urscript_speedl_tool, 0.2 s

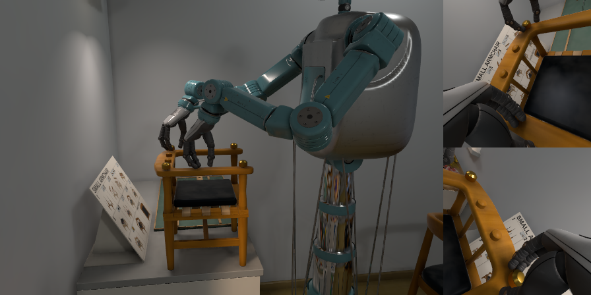R -173 280 1287, 0 100 0, -82 0 -57, 30, tips 16 26 125, 24 68 126, 7 74 127. L -58 281 1042, 19 98 -9, 88 -21 -44, 30, tips 15 -25 124, 24 -69 126, 7 -70 126. Base. Camera 1387, 0 22 98, 100 1 0

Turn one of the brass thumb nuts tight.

speedl(in_tool([-0.084, -0.021, -0.001, 0.00, 0.00, 0.00]), a=5) # right
rq_move(181) # right
set_thumb([0.000, 0.000, 0.000]) # right
set_index([0.000, 0.000, 0.000]) # right
set_middle([0.000, -0.003, -0.005]) # right
speedl(in_tool([0.000, 0.001, -0.001, 0.00, 0.00, 0.00]), a=5) # left
rq_move(148) # left
set_thumb([0.000, 0.000, 0.000]) # left
set_index([-0.002, 0.005, 0.001]) # left
set_middle([0.000, 0.000, 0.000]) # left
set_base([0.000, 0.000, 0.00])
